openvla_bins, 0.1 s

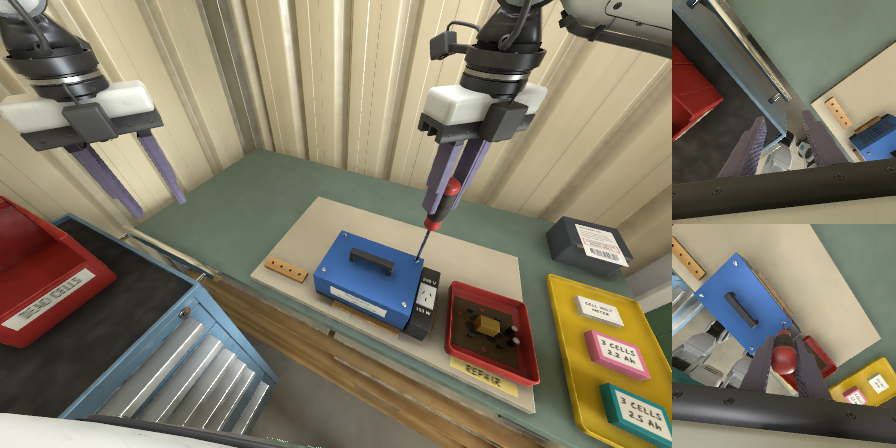R 172 -36 368, 0 71 71, 96 -21 21, 29. L -301 -38 378, 0 70 71, 82 -40 40, 53. Base. Head 8 45. Camera 497, 0 -71 -71

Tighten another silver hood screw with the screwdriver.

128 128 128 128 159 159 0 128 128 128 128 128 128 107 128 128 128 128 128
